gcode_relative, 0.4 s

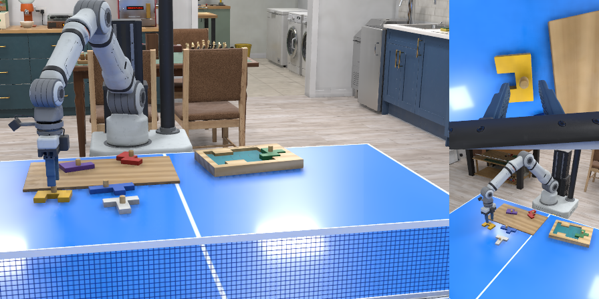R 641 -201 69, 0 0 -100, -100 7 0, 42. Camera 2318 -30 581, -95 16 -26, 16 99 0

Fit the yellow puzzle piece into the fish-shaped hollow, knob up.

G91 G1 X0.5 Y-0.4 Z-19.1 A0.2 B0.2 C0.0 S26.4
